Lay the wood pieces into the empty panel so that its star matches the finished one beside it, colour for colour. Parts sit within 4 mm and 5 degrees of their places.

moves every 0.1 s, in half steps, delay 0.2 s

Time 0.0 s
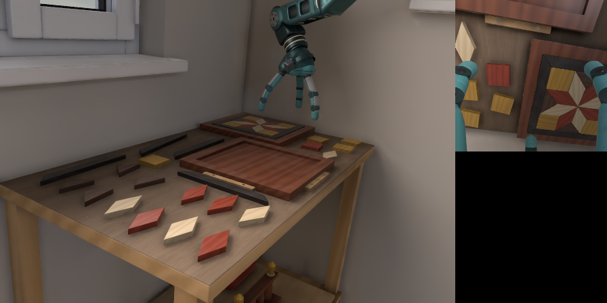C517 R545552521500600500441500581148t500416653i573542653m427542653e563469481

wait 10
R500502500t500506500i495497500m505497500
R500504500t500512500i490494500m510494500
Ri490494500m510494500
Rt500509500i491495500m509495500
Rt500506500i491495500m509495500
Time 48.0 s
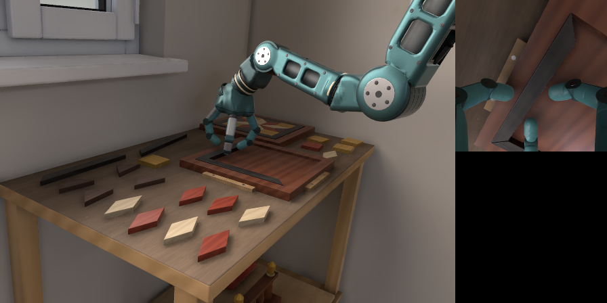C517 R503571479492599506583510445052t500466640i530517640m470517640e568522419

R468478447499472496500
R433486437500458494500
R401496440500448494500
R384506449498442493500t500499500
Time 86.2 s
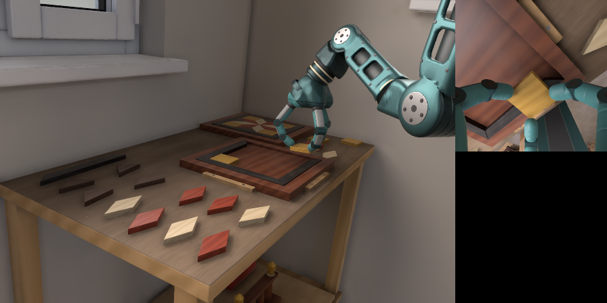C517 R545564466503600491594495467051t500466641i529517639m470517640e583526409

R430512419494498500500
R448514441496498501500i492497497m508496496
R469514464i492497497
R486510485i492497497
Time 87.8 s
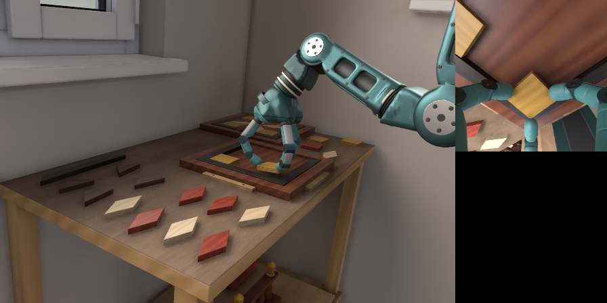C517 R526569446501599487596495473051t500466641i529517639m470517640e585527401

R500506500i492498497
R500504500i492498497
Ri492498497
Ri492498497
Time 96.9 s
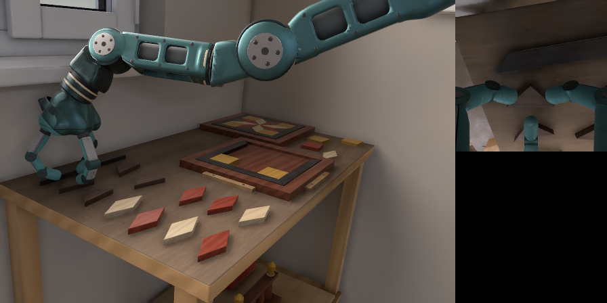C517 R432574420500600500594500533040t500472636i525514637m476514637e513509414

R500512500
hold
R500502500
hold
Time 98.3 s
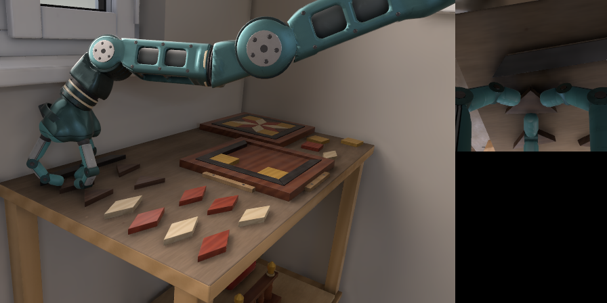C517 R432576420500600500594500533027t500476636i518511636m482510636e513508414

Rt500502499i497498498m503498498
Ri497498498
Ri497498499m504498499
hold
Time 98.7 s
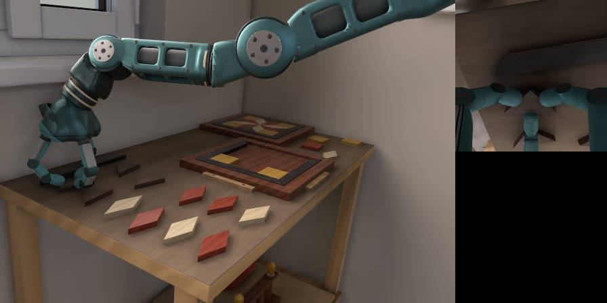C517 R432576420500600500594500533026t500478636i518510636m482510636e513508414

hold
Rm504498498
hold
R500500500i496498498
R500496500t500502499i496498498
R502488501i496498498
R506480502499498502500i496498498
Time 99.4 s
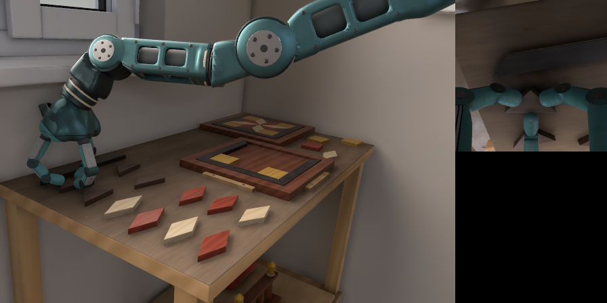C517 R432576420500600500594500533025t500478636i518510637m482510636e513508414

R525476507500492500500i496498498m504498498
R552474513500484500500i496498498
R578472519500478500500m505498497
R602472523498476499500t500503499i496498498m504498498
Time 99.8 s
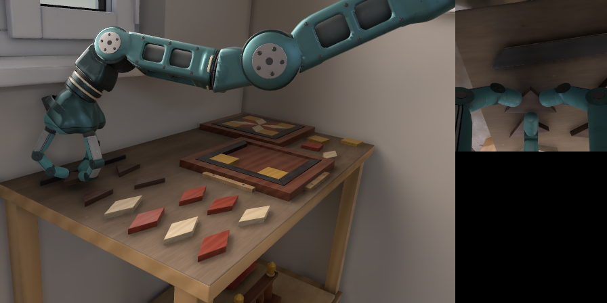C517 R435572421500600500593500537025t500478636i518510637m482510636e515512414

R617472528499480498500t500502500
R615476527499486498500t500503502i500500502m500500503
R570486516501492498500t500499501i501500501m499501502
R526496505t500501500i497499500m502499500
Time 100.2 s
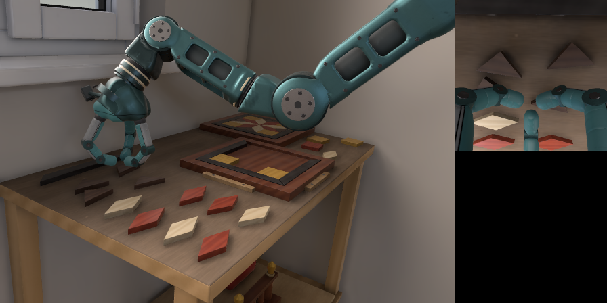C517 R456566426499600500587501550017t500481635i514508634m487508634e530528416

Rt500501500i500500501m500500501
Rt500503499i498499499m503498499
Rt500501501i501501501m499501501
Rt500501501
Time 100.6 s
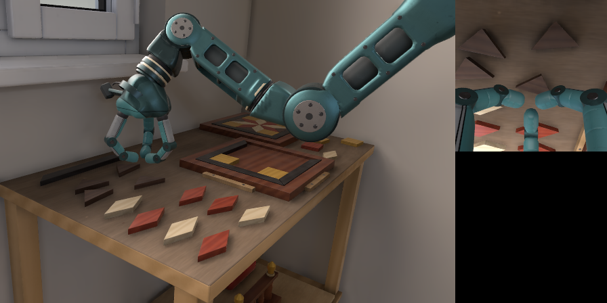C517 R462565428500600500585500552015t500482636i513508636m487508636e535533417

R502496501t500495501i506503501m493504501
R500492500t500489501i510506501m489506501
R500486500i510506500m490506500
R504484499t500493500
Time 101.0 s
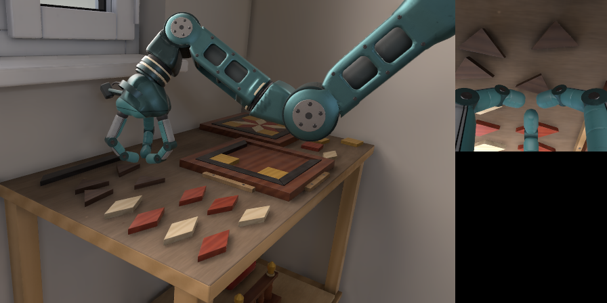C517 R462565428500600500585500552020t500481637i516509636m484509637e535533417

R504488493500502500500
R495498480500504500500
R469512470500508500500
R433526472500514500500
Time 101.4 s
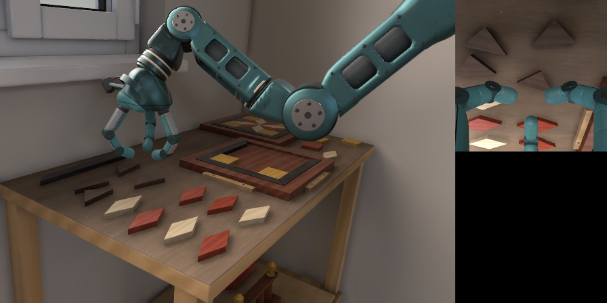C517 R463562427500600500586500551039t500472637i524514636m476514636e535532417

R408532479500520500500
R406532487500522500500
R421526494499520502500
R447518497499514502500
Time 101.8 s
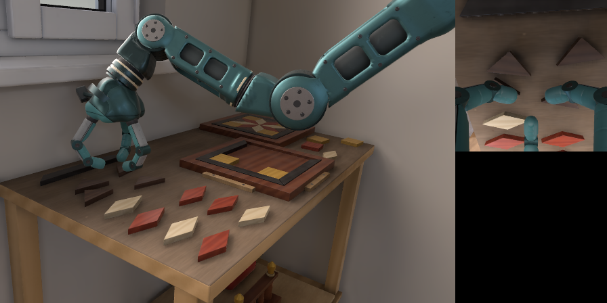C517 R449568421501600500591499542040t500472637i524514636m476514636e528528414

R469510499501510502500
hold
hold
hold
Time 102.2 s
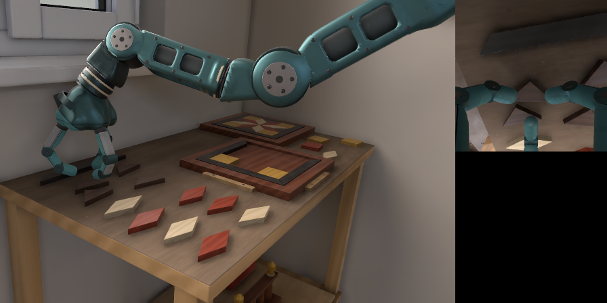C517 R439571421501600500595499533040t500472637i524514636m476514636e520519413

R501504502500498500500
R501510502
R501518502500498500500
R500522500
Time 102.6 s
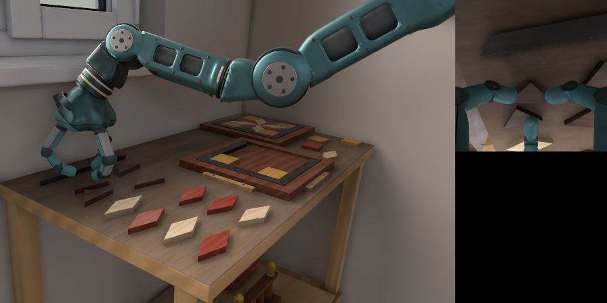C517 R439572421500600500594500533040t500472637i524514636m476514636e520519413

R500520500
R500514500
R500508500
hold
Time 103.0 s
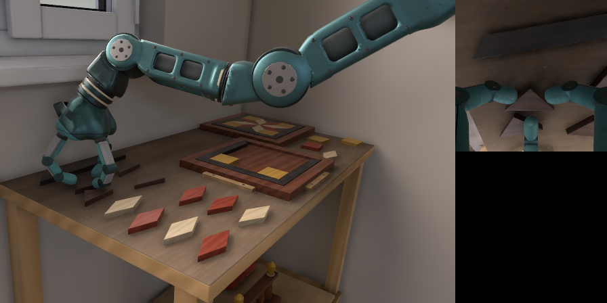C517 R439576421500600500594500534040t500472637i524514636m476514636e520519413

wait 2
Rt500507500i495497500m505497500
Ri490495500m510494500
hold
Rt500503500i496497500m505497500
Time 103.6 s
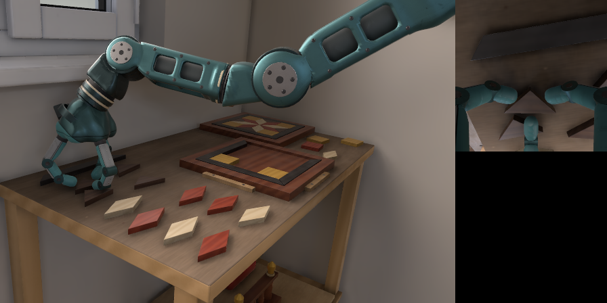C517 R439576421500600500594500534038t500473637i524514636m476514636e520519413

Rt500498499m501499499
R500502500t500501498i496498497m504498497
hold
hold
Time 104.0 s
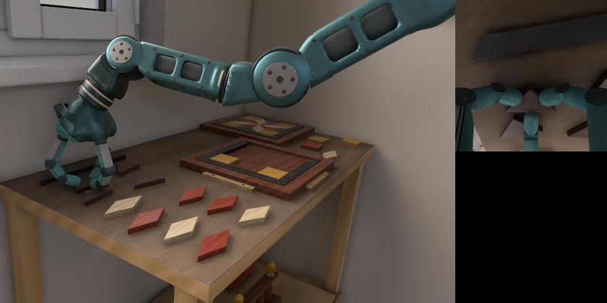C517 R439576421500600500594500534025t500478637i518510637m482510637e520519413

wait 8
R500498500
R500496500
R502486499
R507476498
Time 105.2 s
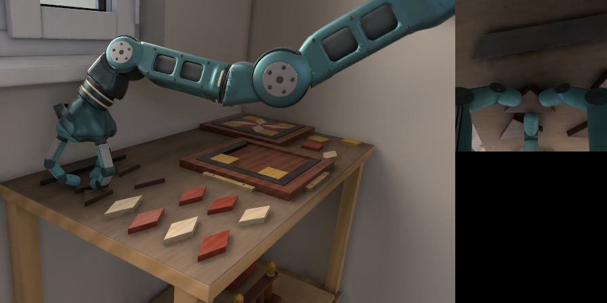C517 R439576421500600500594500534025t500477636i518510637m483510637e520519413

R527462500499486502500
R558450500499464504500
R577450502504446516500
R574460505512438537500
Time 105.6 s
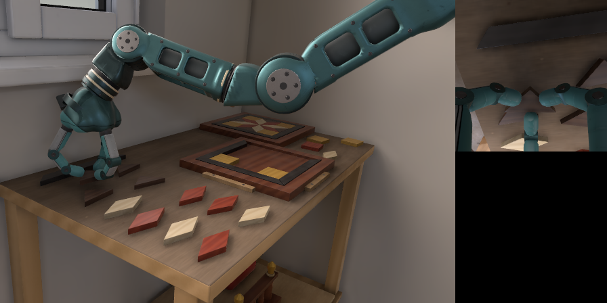C517 R443570421499600500592501540025t500477636i518510637m483510637e522521413

R565474504518438551500
R558482507526442560500
R552486507534444562500
R548490506540448562500
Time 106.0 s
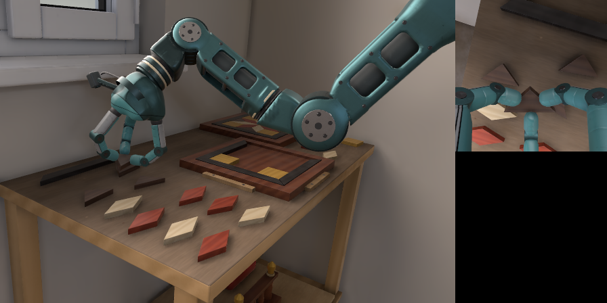C517 R456562422471596504565516574025t500477636i518510637m483510637e539536414

R548492506548448556500
R550492508556450550500
R549490510564450539500
R549492510571452527500
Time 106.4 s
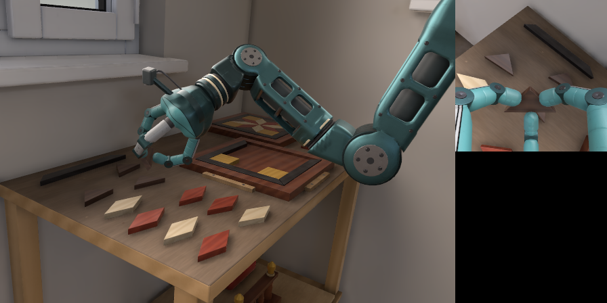C517 R465559423431572511525509596025t500477636i518510637m483510637e562547410

R549492512577454516500
R550494513579456506500
R550494513582458497500
R549494512582460491500
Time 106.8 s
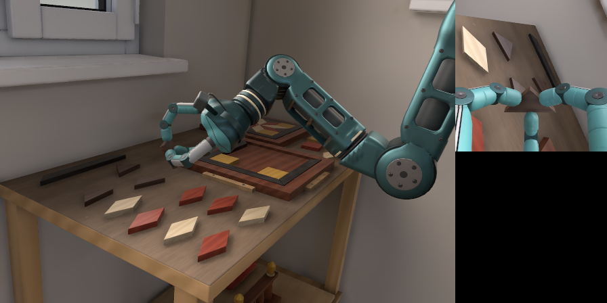C517 R475557426415550516494461592025t500477636i518510637m483510637e575551406

R546494513581462486500
R546496515582462484500
R546496515582462482500
R546498515581464480500
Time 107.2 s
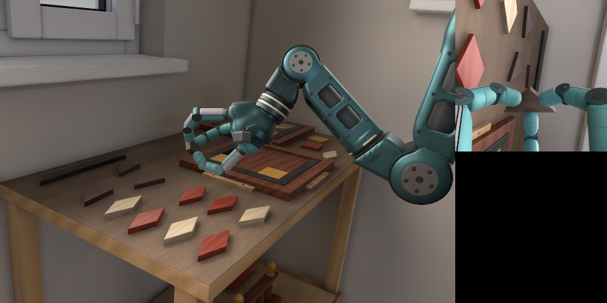C517 R485556429413545519469419550025t500477636i518510637m483510637e580551403

R544498515581464478500
R541500516581464478500
R541502516582464476500
R541502518581464474500
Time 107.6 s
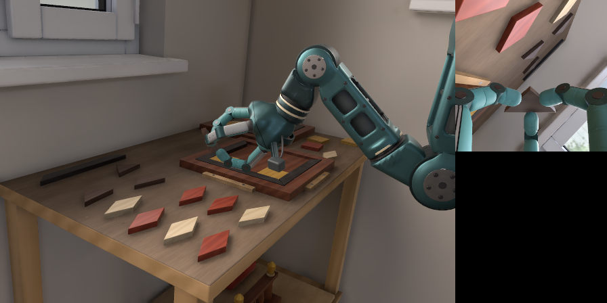C517 R495555432414546521451413489025t500477636i518510637m483510637e586552400

R541502518577464470500
R538504519575462466500
R536506521570460460500
R535506523566458453500
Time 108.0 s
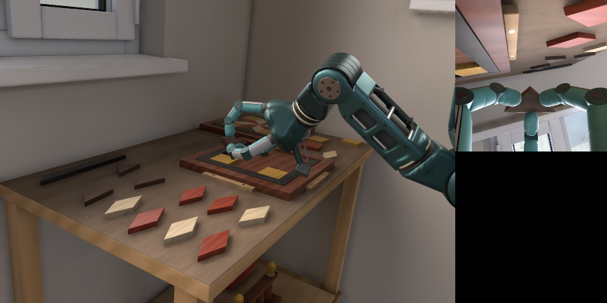C517 R503556436416549525448446434025t500477636i518510637m483510637e597551397

R531508522555454447500
R527508522544452442500
R522510523532452441500
R519510522521454442500
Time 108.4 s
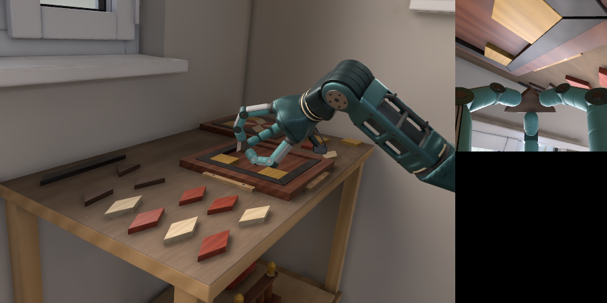C517 R510558440428565524466497406025t500477636i518510637m483510637e603550396

R514512523509452440500
R510514524498450437500m504498497
R504520528487446436500
R498530535478442439500
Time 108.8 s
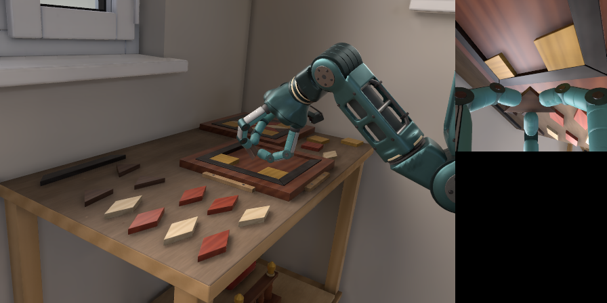C517 R514561444454588513503516401025t500477636i518510637m483510637e593551397

R491534537479448452500
R487532532487464473500m504498498
R486524521495482490500
hold
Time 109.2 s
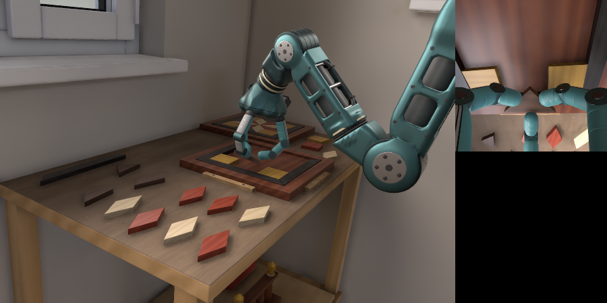C517 R514567451490599490542495409025t500477636i518510637m483510636e572550410

R498502501
hold
hold
R500504500500496500500
